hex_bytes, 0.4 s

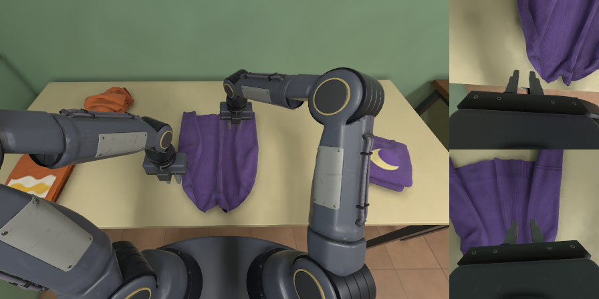R 39 587 534, -1 99 16, 100 1 0, 25. L -162 570 290, 0 100 0, 100 0 0, 22. Base. Head 0 54. Camera 680, 0 81 58, 100 0 0

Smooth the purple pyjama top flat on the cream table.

3DD938737808736800CFB8BD8A58C9800800800CD8800800800800800
